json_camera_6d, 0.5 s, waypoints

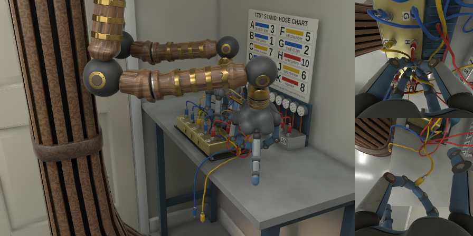R 231 92 1125, 7 74 67, 99 2 -13, 0, tips 0 -9 162, 116 0 177, 0 9 161, -128 0 172. L 164 14 1414, -5 94 33, 38 -29 88, 8, tips 0 13 178, 13 -2 177, -2 -14 179, -15 0 179. Camera 1485, -3 -93 -38
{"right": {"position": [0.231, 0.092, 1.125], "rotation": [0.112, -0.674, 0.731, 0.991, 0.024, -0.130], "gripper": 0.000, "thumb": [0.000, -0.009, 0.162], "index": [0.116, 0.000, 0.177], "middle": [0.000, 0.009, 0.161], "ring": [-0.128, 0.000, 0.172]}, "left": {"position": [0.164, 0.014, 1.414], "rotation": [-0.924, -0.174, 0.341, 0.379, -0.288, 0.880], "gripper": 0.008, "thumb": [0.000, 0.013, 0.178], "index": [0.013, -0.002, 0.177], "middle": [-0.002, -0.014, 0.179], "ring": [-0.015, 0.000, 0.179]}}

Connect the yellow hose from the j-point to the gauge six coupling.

{"right": {"position": [0.213, 0.062, 1.152], "rotation": [0.053, -0.756, 0.653, 0.998, 0.015, -0.063], "gripper": 0.000, "thumb": [0.000, -0.002, 0.157], "index": [0.115, 0.000, 0.177], "middle": [0.000, -0.007, 0.147], "ring": [-0.129, 0.000, 0.171]}, "left": {"position": [0.164, 0.012, 1.414], "rotation": [-0.924, -0.174, 0.339, 0.378, -0.290, 0.879], "gripper": 0.054, "thumb": [0.000, 0.038, 0.179], "index": [0.039, 0.000, 0.179], "middle": [0.001, -0.039, 0.179], "ring": [-0.039, 0.000, 0.179]}}
